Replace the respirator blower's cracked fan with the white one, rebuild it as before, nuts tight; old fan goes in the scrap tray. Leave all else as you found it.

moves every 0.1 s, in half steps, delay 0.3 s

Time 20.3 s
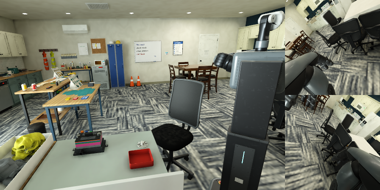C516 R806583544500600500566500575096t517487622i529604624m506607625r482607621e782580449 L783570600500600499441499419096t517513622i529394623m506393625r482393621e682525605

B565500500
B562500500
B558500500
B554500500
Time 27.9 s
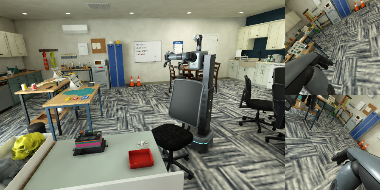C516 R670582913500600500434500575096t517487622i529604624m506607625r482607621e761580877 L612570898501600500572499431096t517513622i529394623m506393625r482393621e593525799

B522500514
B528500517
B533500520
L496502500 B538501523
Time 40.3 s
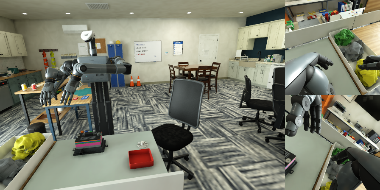C516 R332583509500600500505500400096t517487622i529604624m506607625r482607621e282581594 L363572503447578533498460592096t517513622i529394623m506393625r482393621e466534553

L472434495548474563500e511538515
L486430477551470564500e513534516
L502432458555466566500e512536518
L521436439556462564500e513538521
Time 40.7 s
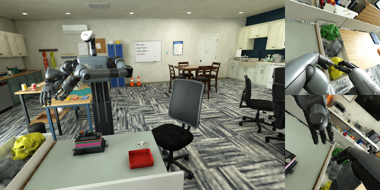C516 R332582509500600500505500400096t517487622i529604624m506607625r482607621e282580595 L351558508414528542513433573096t517513622i529394623m506393625r482393621e468542556

L533436429553460561500e513528516
L543442422550458557500e514518514
L552460415550456551500e514512512
L564486407554452546500e514512512
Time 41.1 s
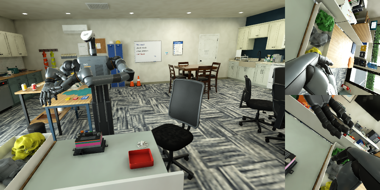C516 R332583509500600500505500400096t517487622i529604624m506607625r482607621e282580595 L351543498405477521531420551096t517513622i529394623m506393625r482393621e470548559

L576514404560450542500e514512512
L572528415556452532500e514498508
L544512447534458506500e516460493
L515496478517464479500e516426483
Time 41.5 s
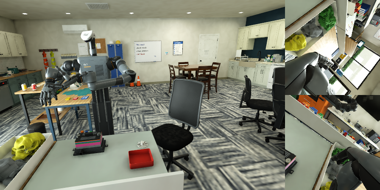C516 R332583509500600500505500400096t517487622i529604624m506607625r482607621e282581594 L363534478422443474549419532096t517513622i529394623m506393625r482393621e473551562

L512506498516466461500e516410483
L521532511522468451500e515406489
L538554522527470444500e513408495
L561564519536472454500e513424501
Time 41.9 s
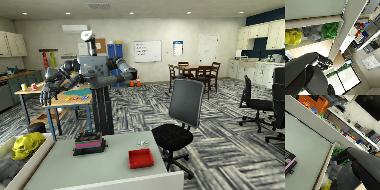C516 R332583509500600500505500400096t517487622i529604624m506607625r482607621e282580594 L374537464440451437546414524096t517513622i529394623m506393625r482393621e476543561

L578560495551466491500e510452506
L581550482560458523500e508470508
Re497498501 L575546486560454533500e508478506
L568540498559450540500e510486508
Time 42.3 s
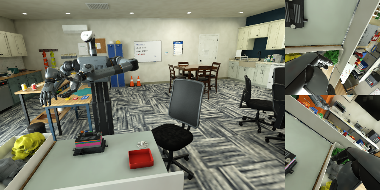C516 R331583509500600500505500400096t517487622i529604624m506607625r482607621e282581594 L382549467445488418507401510096t517513622i529394623m506393625r482393621e480525560

Re503504499 L566534508564438548500e510500508
L561526519567428553500e512514507
L555524529567426552500e512516507
L544524540567432547500e508516506
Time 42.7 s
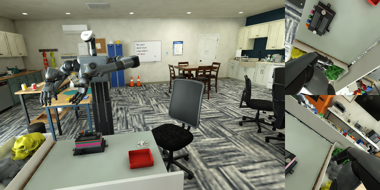C516 R332583509500600500505500400096t517487622i529604624m506607625r482607621e282581594 L402562464480525405538413469096t517513622i529394623m506393625r482393621e483521562

L529514545562438543500e510516508
L520506545560444538500e510510508
L512500548557452534500e510508508
L509494547554456531500e508514508
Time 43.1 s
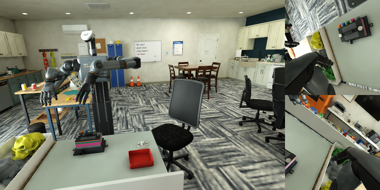C516 R332583509500600500505500400096t517487622i529604624m506607625r482607621e282580595 L413568471507563423578448465096t517513622i529394623m506393625r482393621e485524564

L505490545549462527500e508514508
L503486540545468523500e508506508
L503484536540474519500e505504504
L500484530534478516500e506508507
